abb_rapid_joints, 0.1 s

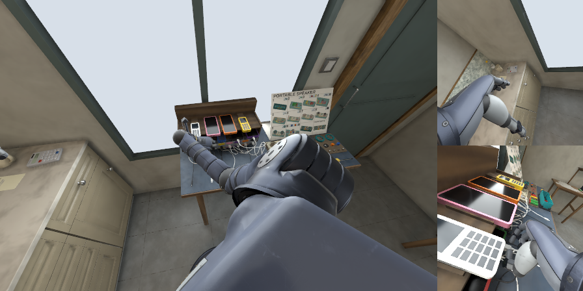R joints 23 11 3 70 -34 -102 129, 501 -467 83, 22 -27 -94, -71 -70 4, 7, tips 17 31 105, 19 62 109, 6 44 63, -10 42 56, -22 42 52. L joints 84 15 -50 88 45 -108 51, 608 60 520, 0 0 -100, -100 0 0, 96, tips 15 12 123, 21 -106 124, 4 -106 125, -13 -107 122, -28 -104 102. Torso joints 909. Base. Head -53 50. Camera 98 -61 756, 39 -51 -76, -79 -61 0
T_ROB_R: MoveAbsJ [22.6,11.3,3.2,70.0,-33.9,-102.2,128.8], vmax, fine, tool0;
T_ROB_R: g_MoveTo 7.3;
T_ROB_R: Set_thumb [17.1,31.1,105.5];
T_ROB_R: Set_index [18.6,62.3,108.6];
T_ROB_R: Set_middle [6.4,44.4,63.0];
T_ROB_R: Set_ring [-10.3,42.4,56.4];
T_ROB_R: Set_little [-22.4,42.0,51.5];
T_ROB_L: MoveAbsJ [84.1,15.3,-50.4,88.2,45.5,-108.0,50.6], vmax, fine, tool0;
T_ROB_L: g_MoveTo 96.0;
T_ROB_L: Set_thumb [15.1,12.0,123.1];
T_ROB_L: Set_index [21.1,-105.6,124.2];
T_ROB_L: Set_middle [4.0,-106.2,125.3];
T_ROB_L: Set_ring [-12.5,-106.9,121.5];
T_ROB_L: Set_little [-28.1,-104.4,102.2];
Set_torso [908.7];
Set_base [0.0,0.0,0.0];
Set_head [-52.6,49.7];

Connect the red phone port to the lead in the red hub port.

T_ROB_R: MoveAbsJ [21.1,10.8,3.1,72.8,-34.2,-103.8,128.4], vmax, fine, tool0;
T_ROB_R: g_MoveTo 7.6;
T_ROB_R: Set_thumb [17.1,31.1,106.5];
T_ROB_R: Set_index [17.1,63.4,108.0];
T_ROB_R: Set_middle [6.4,43.4,72.0];
T_ROB_R: Set_ring [-10.3,40.4,62.4];
T_ROB_R: Set_little [-21.4,41.0,54.5];
T_ROB_L: MoveAbsJ [84.1,15.2,-50.4,88.1,45.5,-107.9,50.5], vmax, fine, tool0;
Set_base [0.0,-0.1,0.0];
